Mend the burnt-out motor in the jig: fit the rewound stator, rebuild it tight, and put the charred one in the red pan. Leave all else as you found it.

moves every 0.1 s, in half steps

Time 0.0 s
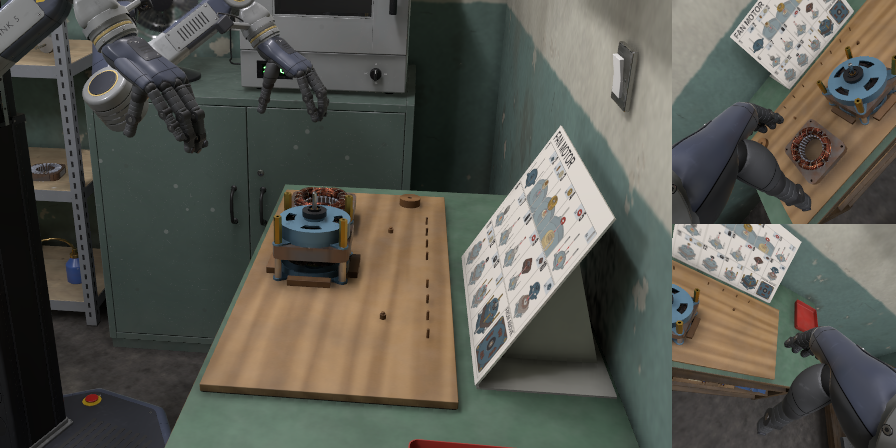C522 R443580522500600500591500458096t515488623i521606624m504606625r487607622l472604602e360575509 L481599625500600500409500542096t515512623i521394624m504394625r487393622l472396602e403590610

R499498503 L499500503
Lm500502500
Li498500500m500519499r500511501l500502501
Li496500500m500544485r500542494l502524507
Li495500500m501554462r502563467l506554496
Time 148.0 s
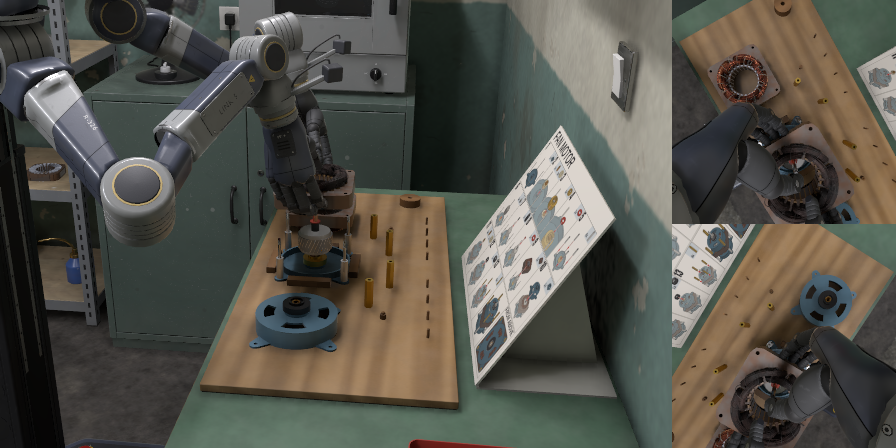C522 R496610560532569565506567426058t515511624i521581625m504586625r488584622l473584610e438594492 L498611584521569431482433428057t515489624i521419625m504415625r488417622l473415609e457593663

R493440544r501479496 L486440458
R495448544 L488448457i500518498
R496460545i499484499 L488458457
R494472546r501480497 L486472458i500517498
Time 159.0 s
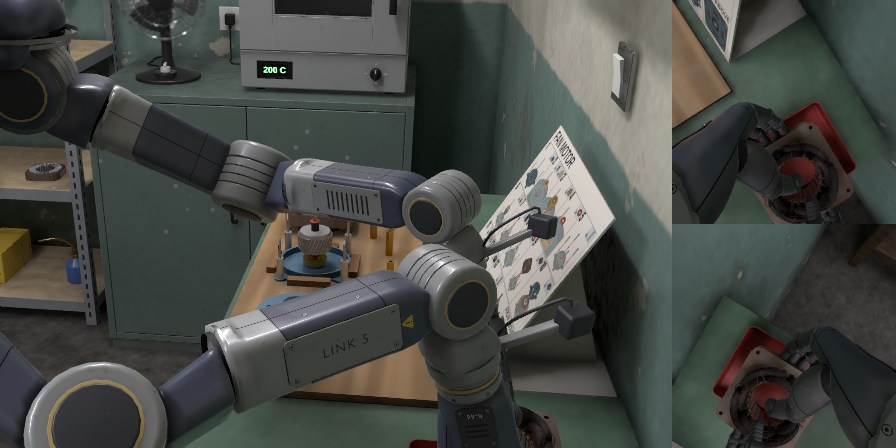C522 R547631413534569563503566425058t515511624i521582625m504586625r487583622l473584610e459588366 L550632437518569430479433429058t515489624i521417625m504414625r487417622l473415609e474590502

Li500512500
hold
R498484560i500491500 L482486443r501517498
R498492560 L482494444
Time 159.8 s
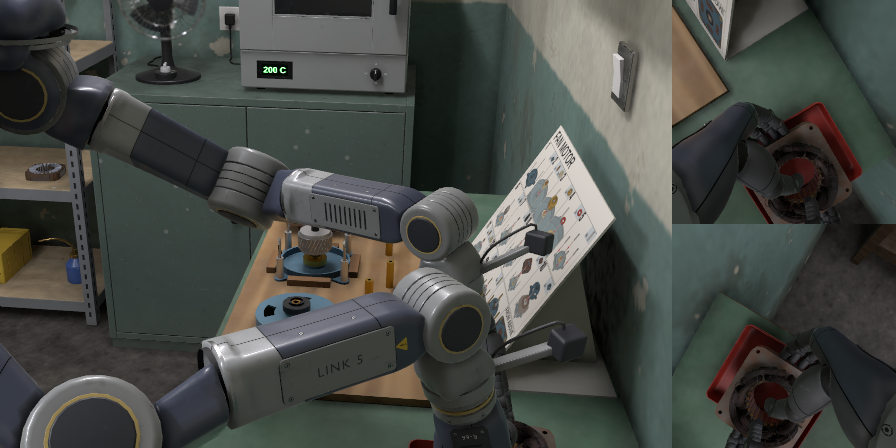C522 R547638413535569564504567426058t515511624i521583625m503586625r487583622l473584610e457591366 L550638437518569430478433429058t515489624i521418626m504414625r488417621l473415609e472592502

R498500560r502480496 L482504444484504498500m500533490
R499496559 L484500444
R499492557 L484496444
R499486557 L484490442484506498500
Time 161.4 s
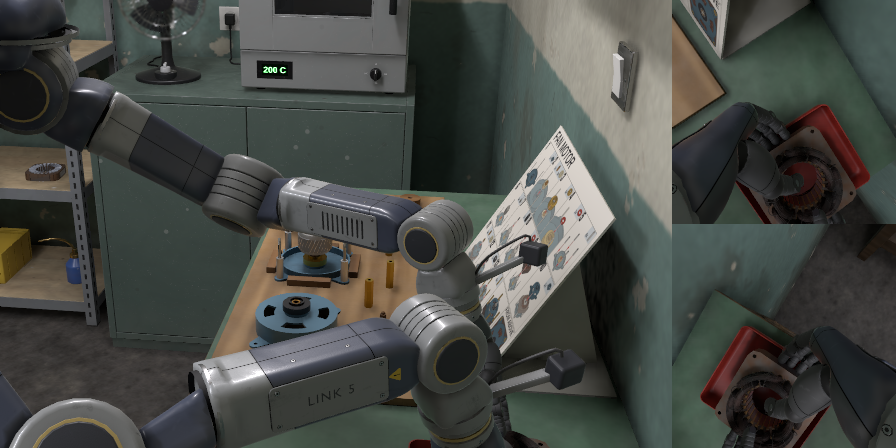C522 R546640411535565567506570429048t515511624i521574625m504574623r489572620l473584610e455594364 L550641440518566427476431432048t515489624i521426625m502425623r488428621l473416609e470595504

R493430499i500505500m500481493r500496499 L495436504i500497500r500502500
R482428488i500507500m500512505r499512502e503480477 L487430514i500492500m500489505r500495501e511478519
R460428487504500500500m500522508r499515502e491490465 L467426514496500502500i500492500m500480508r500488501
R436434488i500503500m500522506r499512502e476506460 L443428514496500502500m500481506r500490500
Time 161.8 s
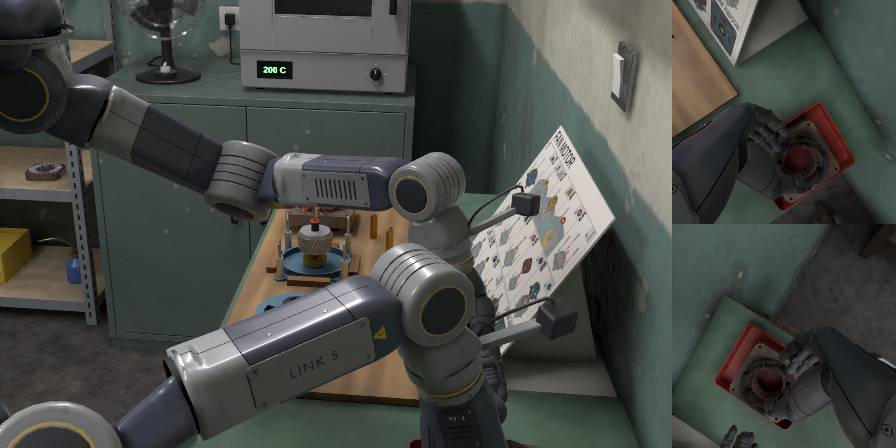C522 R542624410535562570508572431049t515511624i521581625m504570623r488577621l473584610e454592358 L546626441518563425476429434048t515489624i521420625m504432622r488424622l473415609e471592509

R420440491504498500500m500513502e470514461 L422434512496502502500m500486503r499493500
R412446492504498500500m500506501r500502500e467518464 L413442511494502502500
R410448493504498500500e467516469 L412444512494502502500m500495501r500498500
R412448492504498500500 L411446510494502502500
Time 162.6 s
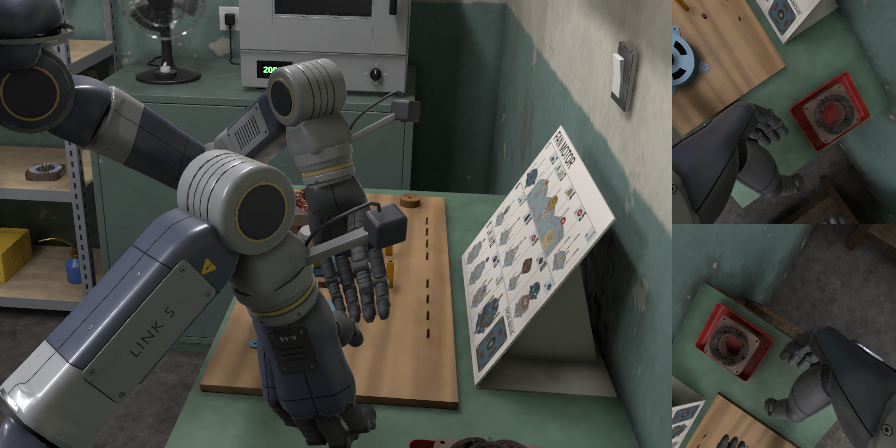C522 R507603407534558574510576435056t515511624i521582625m504582625r487582621l473584610e440598345 L513603446516559421476425439056t515489624i521418625m504418625r488417622l473415609e463596522

R454472498e490476467 L453470507e502472530
R473484499503498501500e493478475 L471482504499502503500e501476523
R488492498 Le502488510
hold
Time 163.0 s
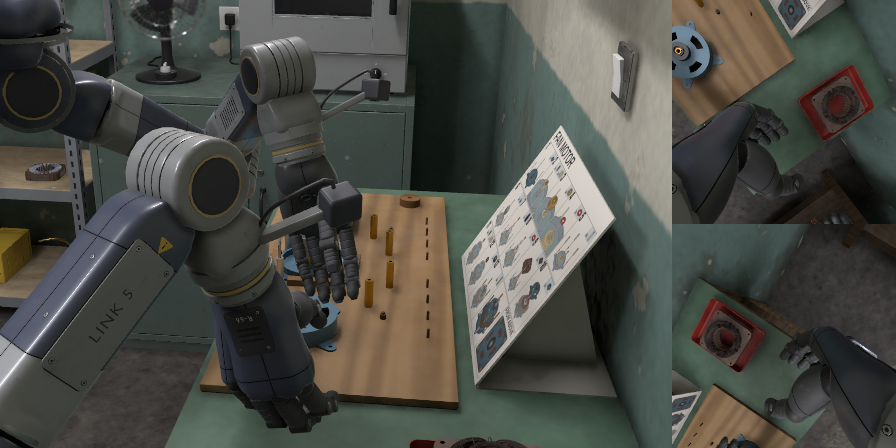C522 R499597406534557575510577437056t515511624i521582625m504582625r487582621l473584610e439594340 L504597447515558420476424440056t515489624i521418625m504418625r488417622l473415609e463592527

hold
hold
B500501500
B499504500
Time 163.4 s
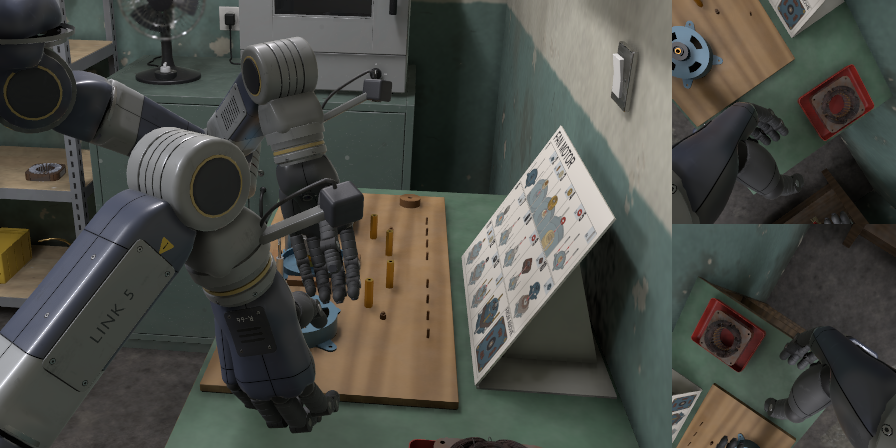C522 R499597406534557575510577437056t515511624i521582625m504582625r487582621l473584610e439594340 L504597447514558420476424440056t515489624i521418625m504418625r488417622l473415609e463592527

B498510500
B497516500
B496521500
B495526500
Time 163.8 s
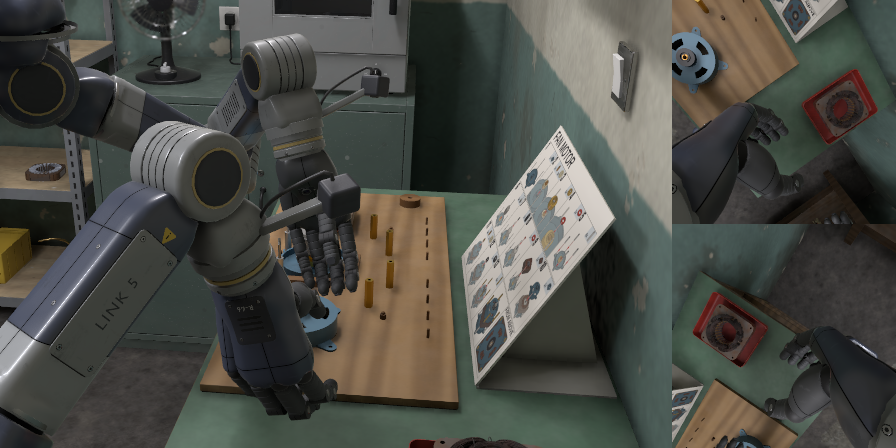C522 R498597412534557575510577437056t515511624i521582625m504582625r487582621l473584610e438594346 L503597453514558420476424440056t515489624i521418625m504418625r488417622l473415609e462592533

B494531500
B493535500
B492540500
B492544500
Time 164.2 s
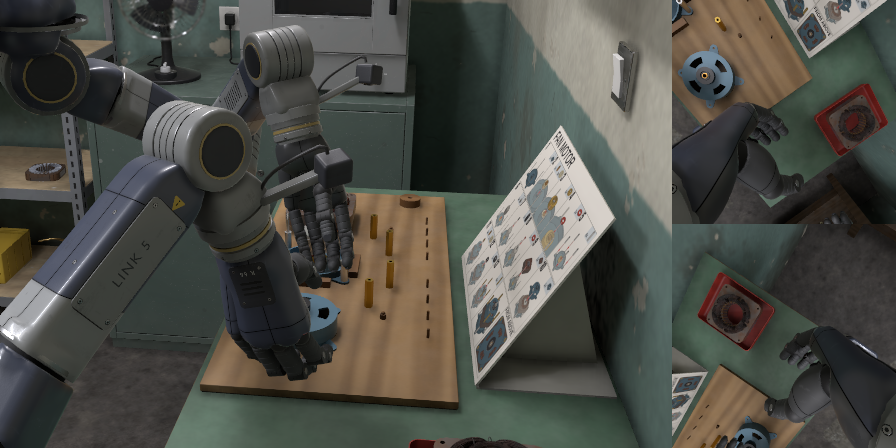C522 R497597428534557575510577437056t515511624i521582625m504582625r487582621l473584610e437594362 L502597469514558420476424440056t515489624i521418625m504418625r488417622l473415609e461592549

B491549500
B490552500
B489556500
B489559500
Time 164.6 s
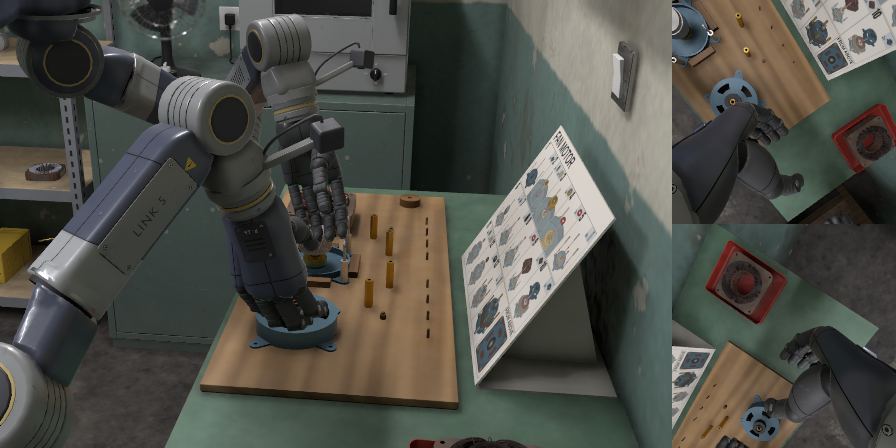C522 R496597451534557575510577437056t515511624i521582625m504582625r487583621l473584610e436594385 L501597492514558420476424440056t515489624i521418625m504418625r488417622l473415609e460592572

B488562500
B487564500
B487566500
B487567500
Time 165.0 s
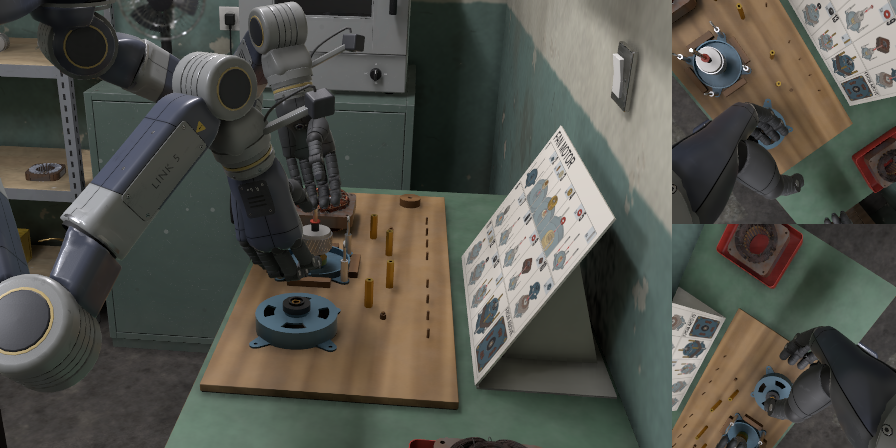C522 R494597480534557575510577437056t515511624i521582625m504582625r487582621l473584610e434594414 L499597521514558420476424440056t515489624i521418625m504418625r488417622l473415609e458592601

B487568501
B487569501
B487570500
B487570500
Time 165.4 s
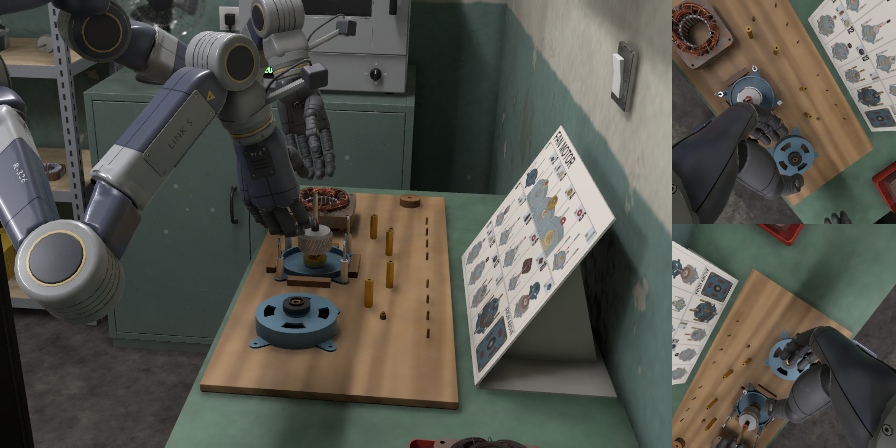C522 R492597512533557575510577437056t515511624i521582625m504582625r487582621l473584610e432594446 L497597553514558420476424440056t515489624i521418625m504418625r488417622l473415609e456592632

B486569500
B487567500
B487566500
B488565500
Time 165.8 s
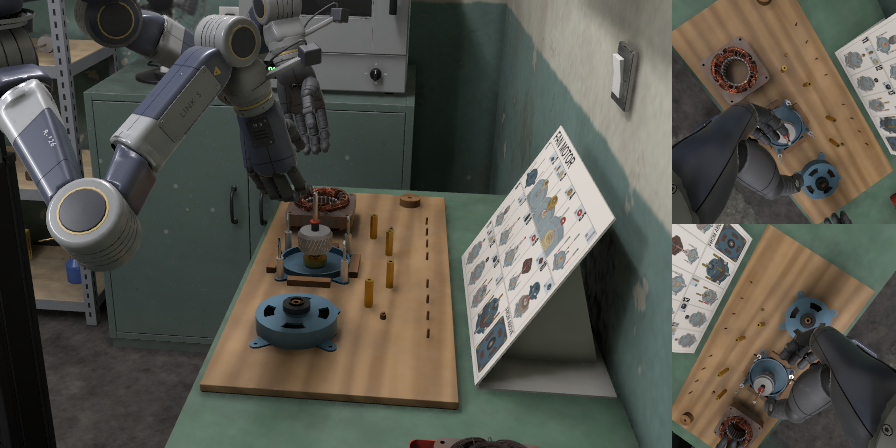C522 R490597543533557575510577437056t515511624i521582625m504582625r487582621l473584610e430594476 L495597584514558420476423440056t515489624i521418625m504418625r488417622l473415609e454592663

B488563500
B488560500
B489556500
B490553500
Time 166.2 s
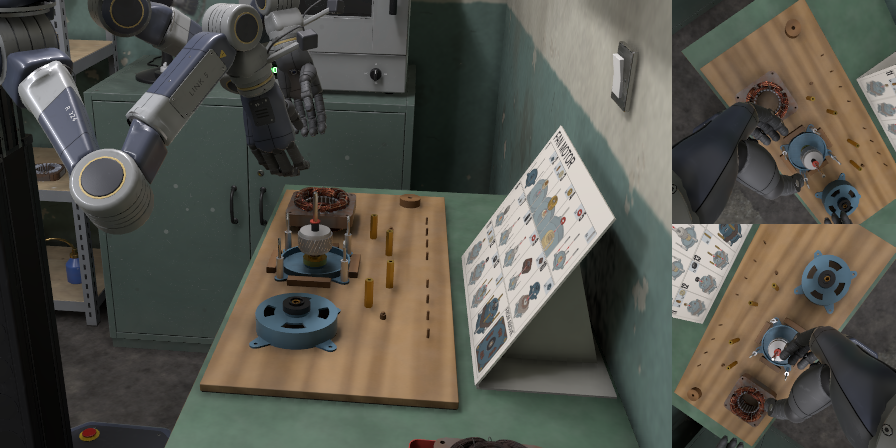C522 R488597570533557575510577437056t515511624i521582625m504582625r487582621l473584610e428594504 L493597611514558420476423440056t515489624i521418625m504418625r488417622l473415609e452592690

B490550500
B491546500
B492542500
B493537500
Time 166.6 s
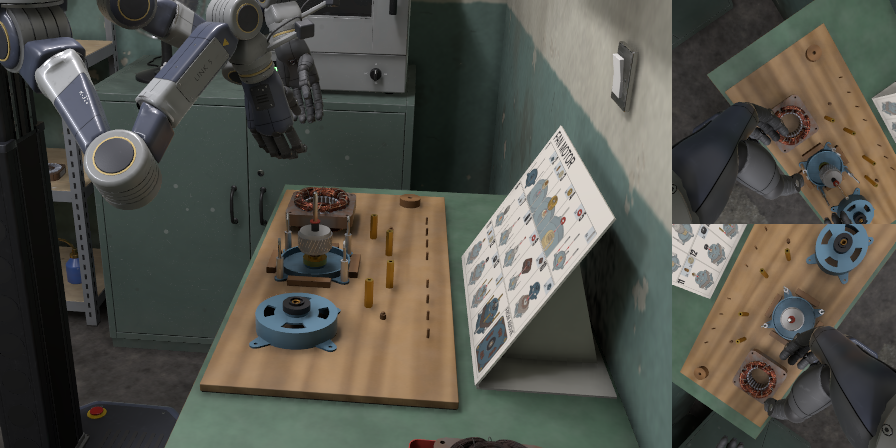C522 R486597591533557575510577437056t515511624i521582625m504582625r487582621l473584610e426594525 L491597633514558420476423440056t515489624i521418625m504418625r488417622l473415609e450592711

B494532500
B495527500
B496523500
B497517500
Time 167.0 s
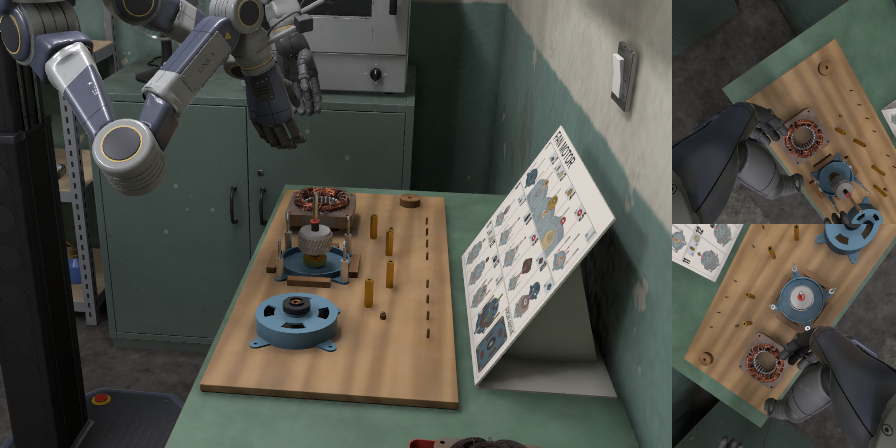C522 R486597604533557575510577437056t515511624i521582625m504582625r487582621l473584610e426594538 L491597645514558420476423440056t515489624i521418625m504418625r488417622l473415609e449592724

B497512500
B498506500
L496498495
hold
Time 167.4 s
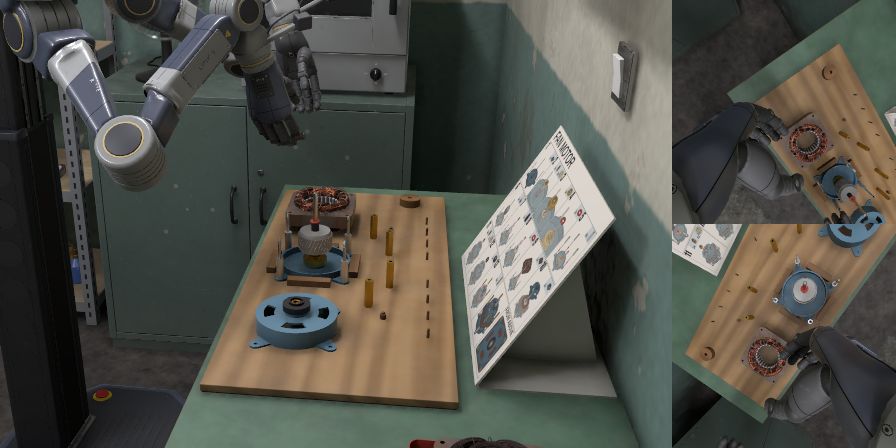C522 R485597608533557575510577437056t515511624i521582625m504582625r487582621l473584610e425594541 L490597649514558420476423440056t515489624i521418625m504418625r488417622l473415609e449592728

hold
hold
hold
hold
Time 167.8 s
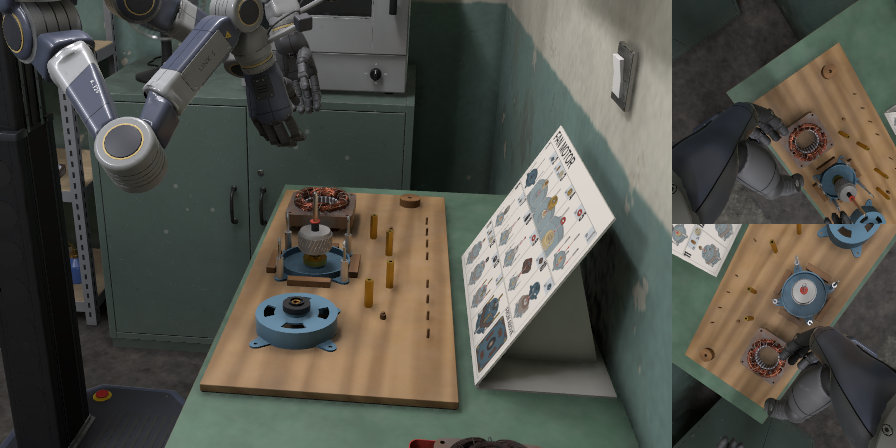C522 R485597607533557575510577437056t515511624i521582625m504582625r487582621l473584610e425594541 L490597648514558420476424440056t515489624i521418625m504418625r488417622l473415609e449592727

hold
hold
R502510499 L502510495
R506524499498500501500 L505526491502500499500
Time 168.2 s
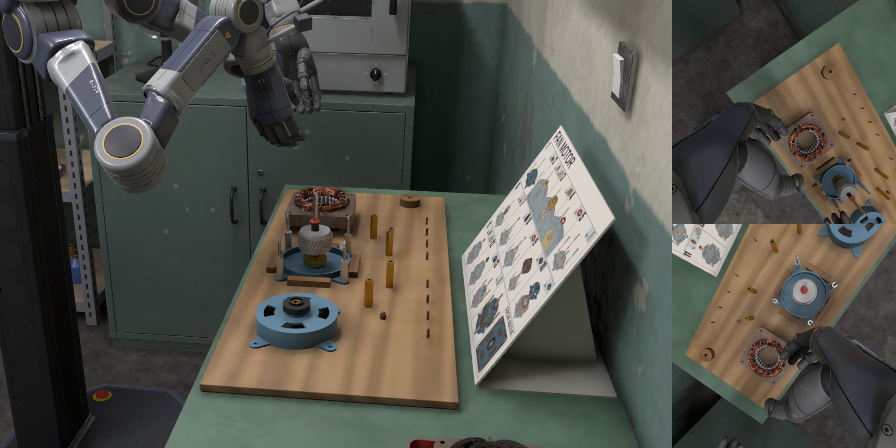C522 R486598607533557575510577437056t515511624i521582625m504582625r487582621l473584610e425594541 L491598648514558420476424440056t515489624i521418625m504418625r488417622l473415609e449592727

R515544500496500502500 L511546484504498500500
R522562501494500501500 L517562479504496500500
R526578500494502501500e486524508 L522576475504496500500e491524484
R526582500494502502500e486522508 L523584473506498499500e493522483
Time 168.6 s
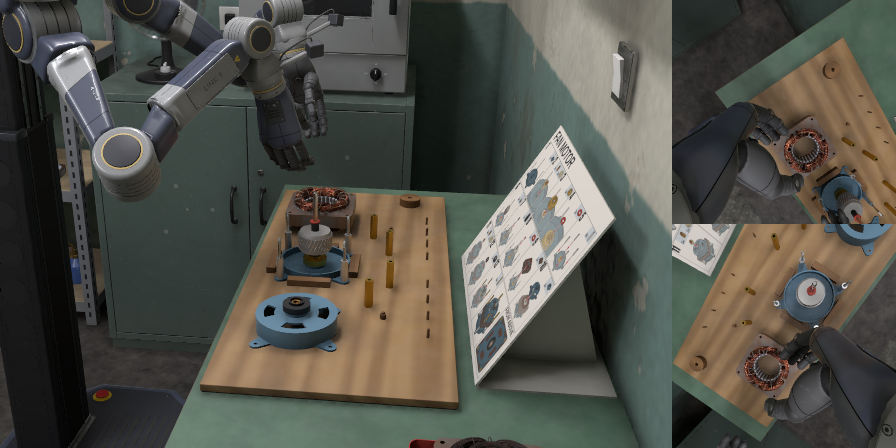C522 R491612607533560573509575434056t515511624i521582625m504582625r487582621l473584610e422599543 L495611643516561422478425437056t515489624i521418625m504418625r488417622l473415609e447597724

R526578500494500502500e490520513 L521580473506498498500e494520481
R522570501494500501500e495516513 L518570477504498498500e496518480
R515550500496502500500 L513550484502498499500e499512483
R509530500 L507530491502498499500
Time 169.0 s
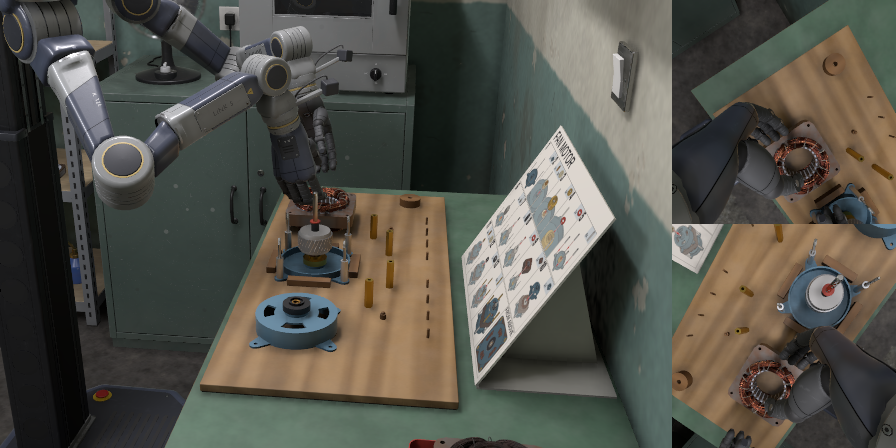C522 R496627607532563570508572431056t515511624i521582625m504582625r487583621l473584610e420603545 L499627638517563424478428435056t515489624i521418625m504418625r488417622l473415609e446601721

R503512501 L502514495502498499500
R498502501
hold
hold
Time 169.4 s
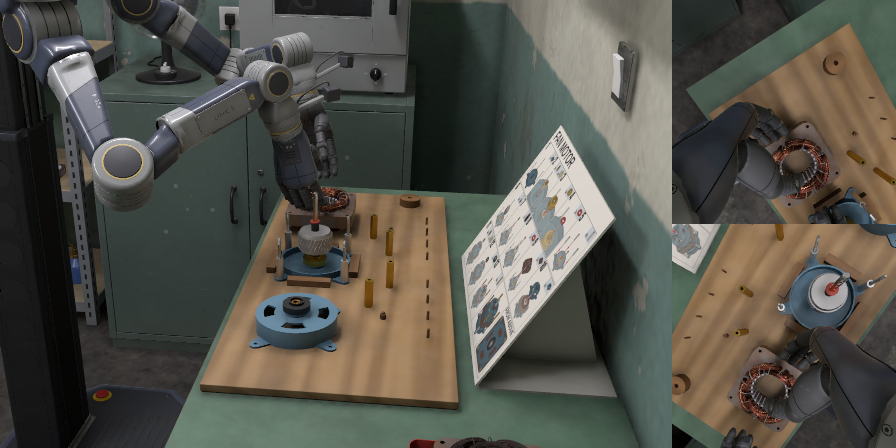C522 R497629607533563570507572431056t515511624i521582625m504582625r487583621l473584610e420604545 L500629638517564425478428434056t515489624i521418625m504418625r488417622l473415609e446602720

R500510500 L499510503
R500522500498500501500 L501522502
R500534500 L500534500
R501540502 L500540500
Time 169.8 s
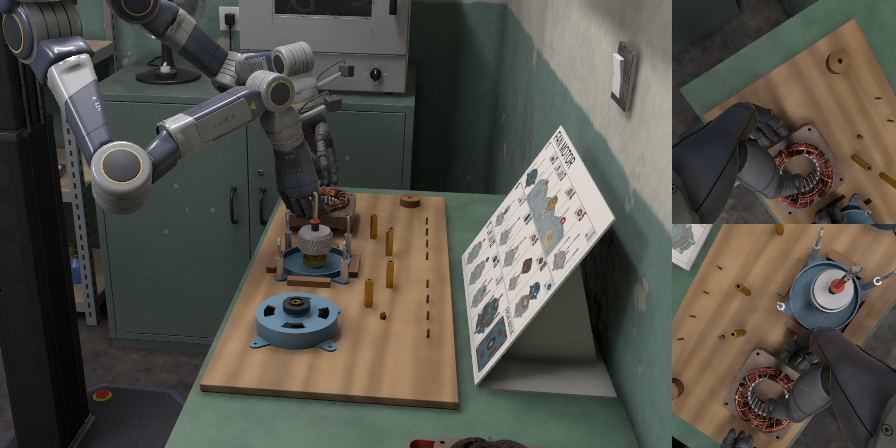C522 R497635607532564570507572431056t515511624i521582625m504582625r487583621l473584610e419605546 L500635638517564425479428434056t515489624i521418625m504418625r488417622l473415609e444604720

R500540500 L498540501
R499534503e493508503 L497534499e493508499
R498520512 L495520489
R498506520 L494508481
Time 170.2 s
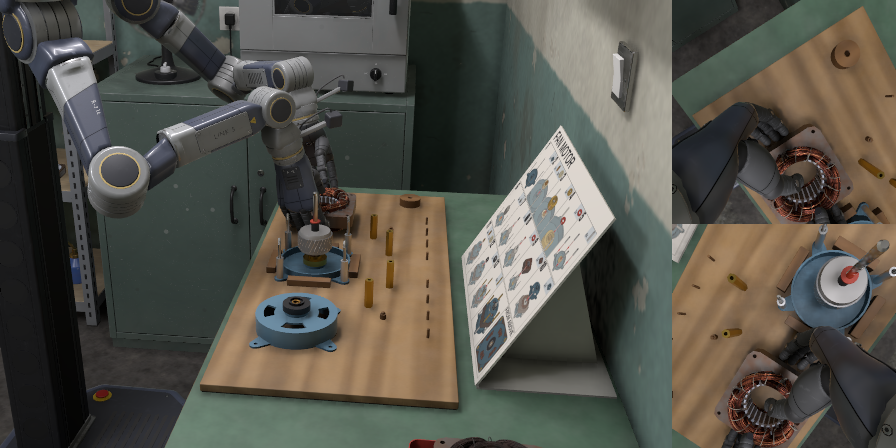C522 R497641608532564570507572431056t515511624i521582625m504582625r487583621l473584610e417608548 L500641637517564425478428434056t515489624i521418625m504418625r488417622l473415609e442606719

R499500527 L493502475
R499500527 L493498473
R496500532m500496500 L491498469m501504500
R498500536m500493500 L491500465m501506500r500503500
